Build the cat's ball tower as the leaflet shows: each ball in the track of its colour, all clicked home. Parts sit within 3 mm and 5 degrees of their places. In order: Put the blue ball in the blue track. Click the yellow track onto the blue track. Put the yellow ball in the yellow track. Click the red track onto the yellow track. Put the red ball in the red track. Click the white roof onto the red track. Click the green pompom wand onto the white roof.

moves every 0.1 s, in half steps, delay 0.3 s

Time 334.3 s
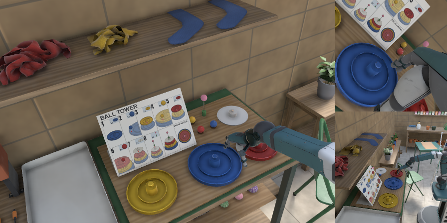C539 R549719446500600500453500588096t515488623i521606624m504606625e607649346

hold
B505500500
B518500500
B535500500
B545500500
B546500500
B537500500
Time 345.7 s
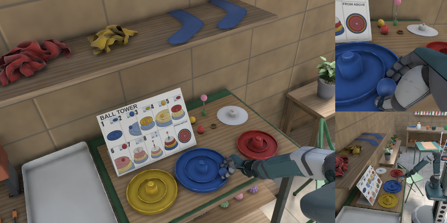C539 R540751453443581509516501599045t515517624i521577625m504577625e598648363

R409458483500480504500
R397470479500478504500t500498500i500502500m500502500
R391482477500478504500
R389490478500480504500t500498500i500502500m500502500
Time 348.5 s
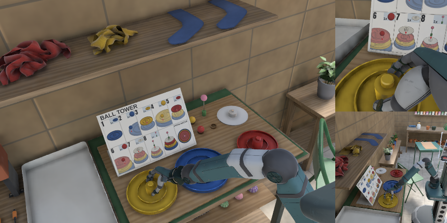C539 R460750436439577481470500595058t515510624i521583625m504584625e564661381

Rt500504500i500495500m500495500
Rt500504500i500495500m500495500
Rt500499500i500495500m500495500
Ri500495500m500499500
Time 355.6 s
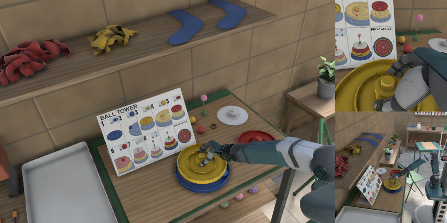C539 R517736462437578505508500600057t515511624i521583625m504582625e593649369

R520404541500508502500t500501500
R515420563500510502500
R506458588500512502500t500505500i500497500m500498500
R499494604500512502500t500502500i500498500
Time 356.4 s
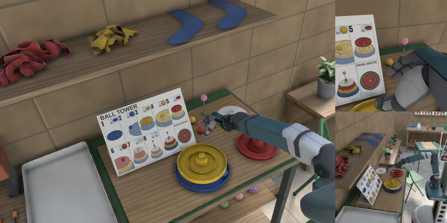C539 R521713483437577512520501598051t515514624i521580625m504580625e594650371

R499550604502510504500t500499500i500501500m500498500
R501552604502510504500i500501500
R503554602504510504500
R505556602504510504500
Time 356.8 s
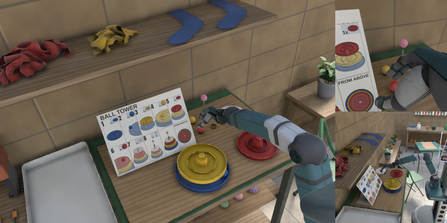C539 R519722504436575517526501597048t515516624i521578625m504580625e586656389

R509556600502510504500
R509554594502508504500
R510544578504508504500
R507534556
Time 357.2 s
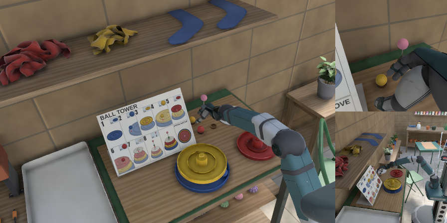C539 R519733526436574521532501595049t515515624i521579625m504579625e580668407

R506518530
hold
hold
hold
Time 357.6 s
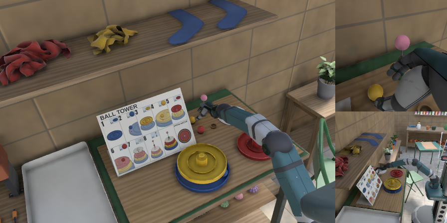C539 R520741540436572525536500593049t515515624i521579625m504579625e577682420

R492516508
R483530515
R471544519500498500500
R467544518500498500500
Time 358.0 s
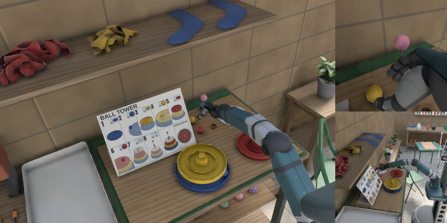C539 R521741541436572525536500593049t515515624i521579625m504579625e577682420

R469540514500498500500
R476530509500498500500
R486516505
R496504502
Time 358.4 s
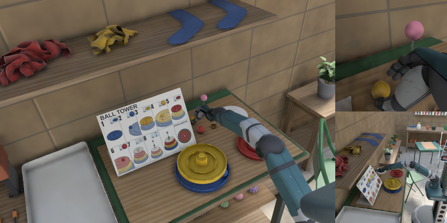C539 R515750544435572524535500594049t515515624i521579625m504579625e574690425

hold
Rt500505500i500495500m500496500
hold
Ri500495500m500496500
Rt500504500i500495500m500496500
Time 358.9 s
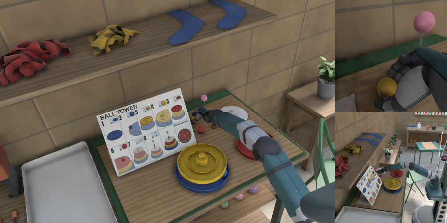C539 R512753545435572523534500594049t515515624i521579625m504579625e572694427

Ri500495500m500496500
Rt500499500i500495500m500496500
Ri500495500m500496500
Ri500499500m500496500
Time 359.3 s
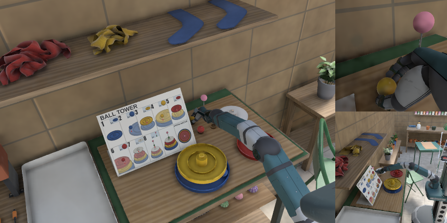C539 R512753545435572523534500594038t515520624i521572625m504573625e572694427

Rm500496500
Rm500496501
Rt500503500i500497499m499500500
Rt500509499i500493499m500499499
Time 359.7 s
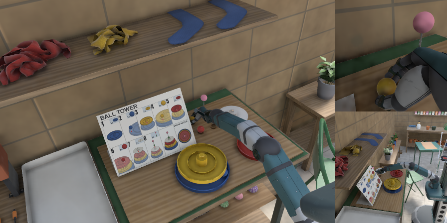C539 R512753545435572523534500594036t515518624i521568626m504569625e572694427

Rt500510499m500498499
Rt501511499i499493499m500497499
Rt501511498i499493498
Rt501512498i499490498m500495499
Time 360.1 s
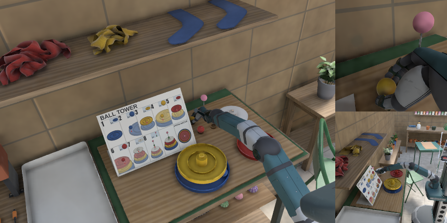C539 R512753545435572523534500594033t515520624i522568625m504568625e572694427

hold
R502496498
R506478492
R513454481
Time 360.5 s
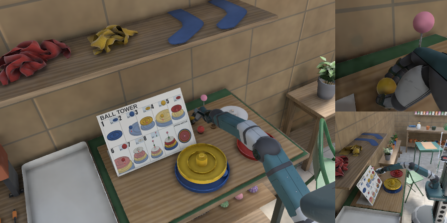C539 R512753545435572523534500594032t515521624i521568626m504567625e572694427

R520440455500498498500
R522440429500496496500
R521452409498496496500t501513497i500490497
R521464399498494494500t501515497i500489497m501495498
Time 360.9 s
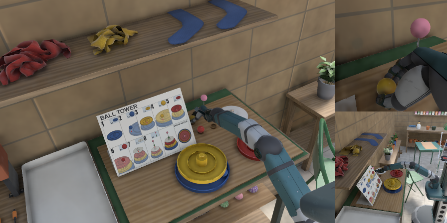C539 R514747543435572523534500594032t515520625i521567626m504567626e575686422

R519474397498492494500t501517496
R519478393498492494500t501518496i499489496
R519482393496492494500
R521482393496492494500
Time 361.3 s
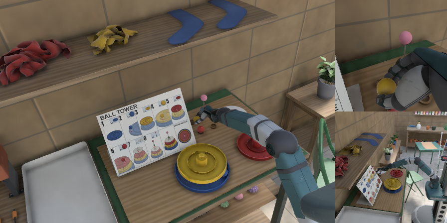C539 R519738526436574521531500595032t515520624i522566626m504567625e579672411

R523482393496492494500
R523482395498492494500
R525484393498492494500
R525484393498492494500
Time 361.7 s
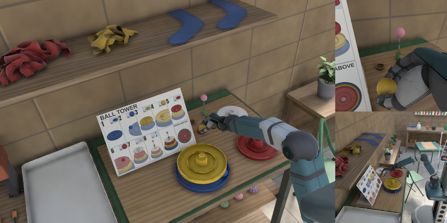C539 R524734502438577517526499597031t515520624i521567625m504567625e586656390

R525484393496492496500
R525488395496492496500
R527492397498492496500
R525498403498492496500
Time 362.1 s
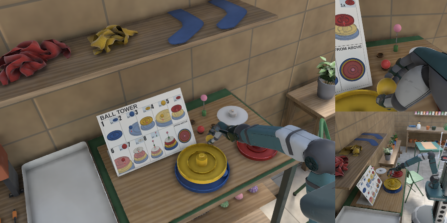C539 R530731482440579514522499598031t515520624i521567625m504567625e592651376

R516510425498492496500
R510518451
R503516476
R499506490
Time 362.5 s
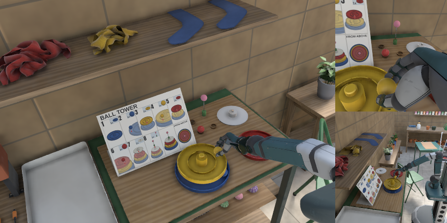C539 R536729459442580510517499599031t515520624i521567625m504567625e603648355

hold
hold
hold
Rt503517496
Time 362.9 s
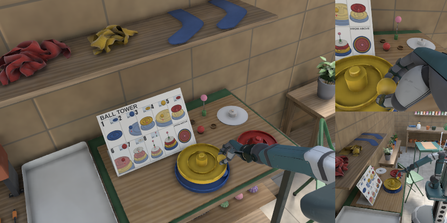C539 R537732454442581509515500599031t515520624i521567625m504567625e604648353

R500510500
R500528500
R498542502
R498544502
R500530500t500509499i500494499m500497500
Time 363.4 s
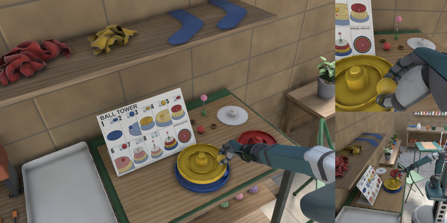C539 R537733454442581509515500599031t516520624i521567625m504567625e603648355

Rt499500500i500499500m500499500
R502504500t500498500i500502500m500502500
Rt500496500i500504500m500504500
Rt500495500i500509500m500510500
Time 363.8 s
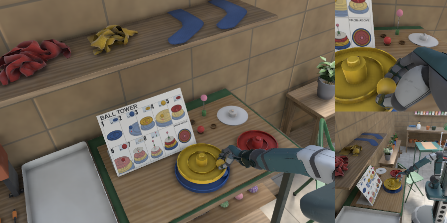C539 R537740454442581509515500599032t516520624i521567625m504567625e601648359

Ri500508500
Rt499500500
Rt500502500
hold
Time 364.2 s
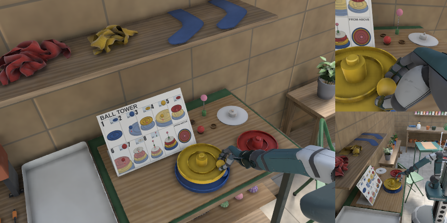C539 R537741454442581509515500599044t515515625i522574626m504574626e601648359

hold
R510476501500502500500
R524452507500506500500t500499500i499501500m500501500
R553446523500514500500
R576456540500522500500t500498500i500502500m500502500
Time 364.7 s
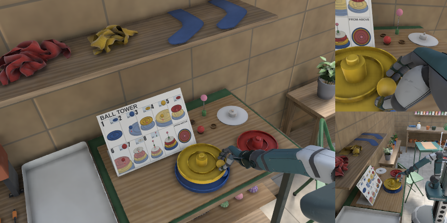C539 R537740454442581509515500599046t515516625i522577625m504577626e601648358

R591474551500526500500
R599488557500528502500t500498500i500502500m500502500
R601502561500528502500
R601510563502528500500t500497500i500503500m500502500
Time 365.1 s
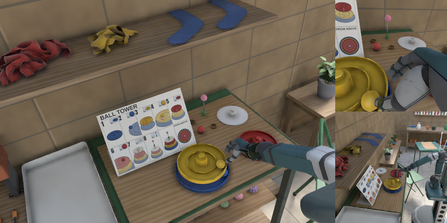C539 R549730460443581515526500596048t515515625i521578625m504579626e604648352

R601514565502528500500t500498500i500502500
R603516563502526500500t500497500i500503500m500503500
R601518561502526500500
R597516557502524500500
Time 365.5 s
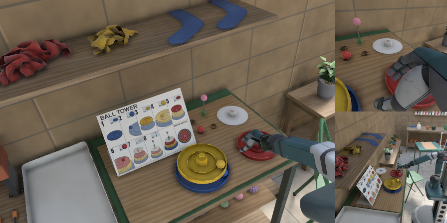C539 R568731473446580526545500590053t515513625i521581625m504581626e602648357

R581514548500520500500
R560510535500514500500
R537506520502508500500
hold
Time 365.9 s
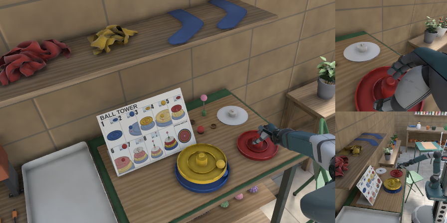C539 R587734485451580535559501581057t515511625i521583625m504583626e602649367

hold
hold
hold
hold
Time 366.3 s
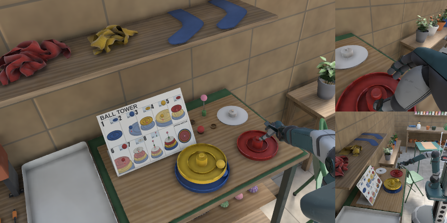C539 R593735489452579538563500578057t515511625i521583625m504583626e602649370

R494516506500498500500
R487536513
R481554519500496500500
R479558519500496500500
R481552515500496500500
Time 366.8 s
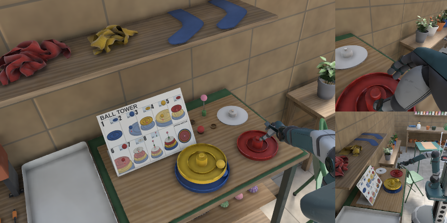C539 R592737490452579538562500578057t515511625i521583625m504583626e602650373

R487540511
R494522504
hold
hold
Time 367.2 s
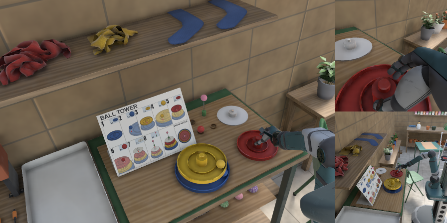C539 R589747493451579536560500580057t515511625i521583625m504583626e601652381

Rt500506500i500495500m500495500
hold
Ri500495500m500494500
Rt500499500i500495500m500494500
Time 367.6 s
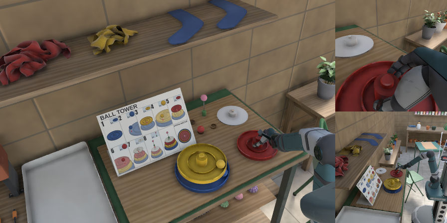C539 R588750494451579536560500580056t515512625i521582625m504582626e601652383

Ri500495500m500494500
Ri500495500m500494500
Ri500495500m500500499
Ri500495500
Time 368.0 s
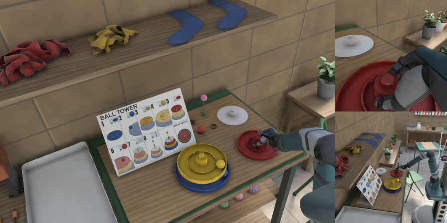C539 R588750494451579536560500580046t515515625i521576625m504576626e601652383

Rt500502500i500499500m500498500
Rt501518498i500491498m500492499
Rt503534492i499481494m500487497
Rt504543486i499474491m500485495
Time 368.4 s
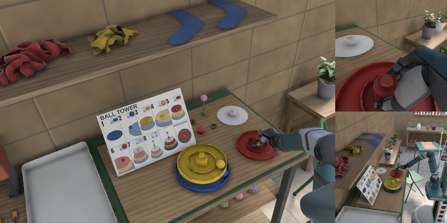C539 R588750494451579536560500580046t515512625i521572626m504574625e601652383

hold
Rt504542485i499472490m501484494
hold
R500500500500500500500
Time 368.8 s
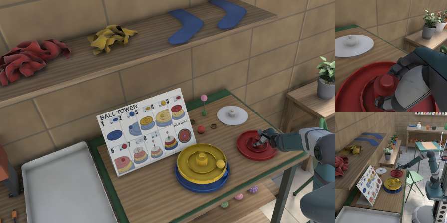C539 R588750494451579536560500580040t515516624i521571625m504571625e601652383

hold
R498496500
R494476498
R488450495500498500500
R469430486500492500500
R447422477500488498500
R430424471500484498500
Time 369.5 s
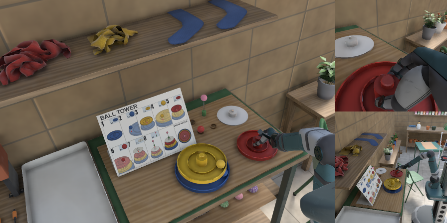C539 R587747493451579536560500580040t515516624i519571625m504571625e601651380

R420432468498482500500
R412442464498480500500
R408450463500478500500
R404460459500476498500
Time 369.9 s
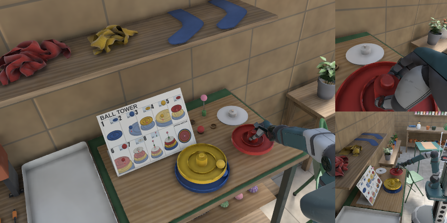C539 R576732488449580532552500585040t515516624i519571625m504571625e600649368

R400468459498476498500
R396476459498476500500
R394484457500474500500t503542486
R394492455500474500500
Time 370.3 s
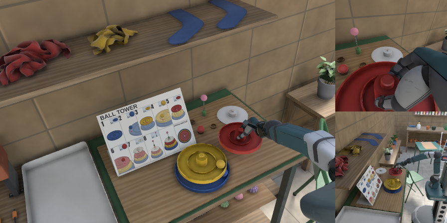C539 R558722480445581523538500593040t515516624i519571625m504571625e601648361

R394498455500474500500
R396504455500476500500
R400508457498476500500
R418508464498480500500
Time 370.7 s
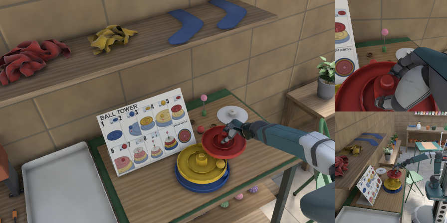C539 R537719471443581512521500598040t515516624i519571625m504571625e600648361

R439506475500486500500
R465504486
R486500493
hold
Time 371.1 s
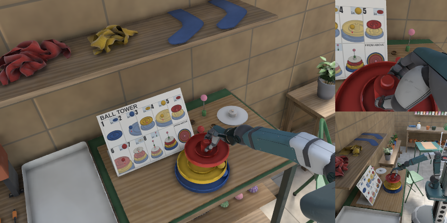C539 R519720463442582503506500600040t515516624i519571625m504571625e597648364

hold
R498500500500500500500
R500500500
R502506500500500502500
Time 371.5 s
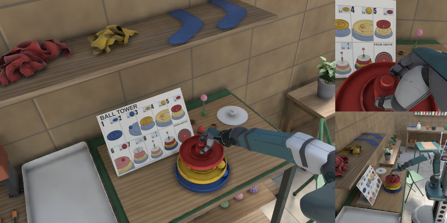C539 R516721462442581502504500600040t515516624i519571625m504571625e596649364

R502518500500502504500
R502528500500502504500
R502532500t502542486
R502526500
